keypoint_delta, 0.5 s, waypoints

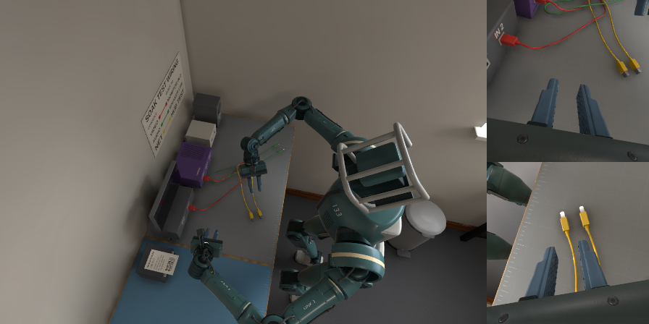R 94 1156 617, 15 82 -56, -96 0 -26, 26. L -83 1144 414, 13 60 79, 99 0 -16, 24. Base. Camera 1271, 3 84 55, 100 -4 0

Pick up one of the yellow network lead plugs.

R497501492506502507508502502 L469548454590388494603387527 B500500500
